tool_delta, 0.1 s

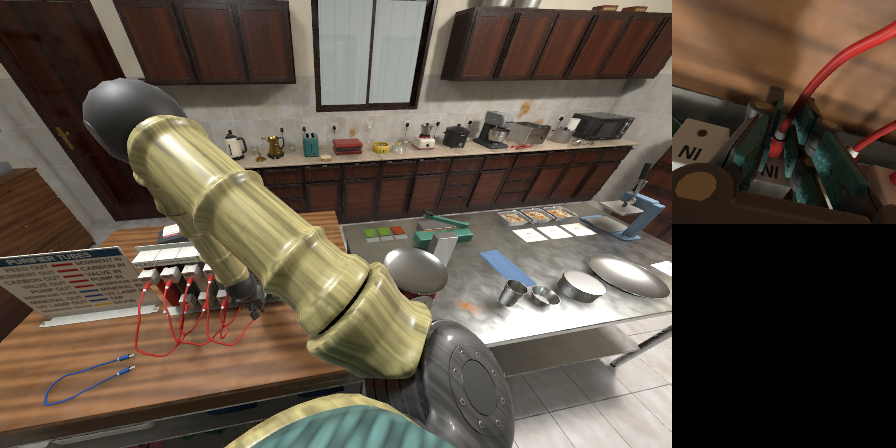R -300 769 512, -5 94 32, -99 0 -16, 13. Base. Head -54 36. Camera 844, 0 59 80, 100 0 0

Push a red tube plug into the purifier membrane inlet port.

R500500500500500500487 B500500500
